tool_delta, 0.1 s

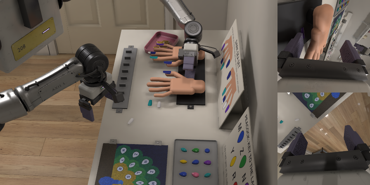R -178 957 1003, 0 100 0, -58 0 -81, 94. L 123 1156 1374, -17 45 -88, -9 -89 -44, 94. Base. Camera 1232, -4 67 74, 100 6 0

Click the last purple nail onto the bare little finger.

R500500500 L500500505498500499500 B500500500
